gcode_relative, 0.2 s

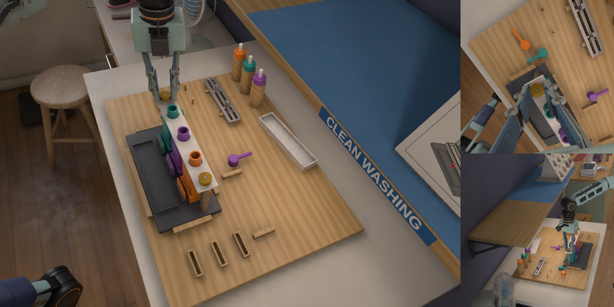R 576 96 157, 0 0 -100, 83 -56 0, 25. Base. Camera 250 -398 671, 48 41 -78, 72 -69 8

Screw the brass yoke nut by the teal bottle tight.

G91 G1 X0.0 Y0.0 Z0.0 A0.1 B0.4 C-25.3 S16.6
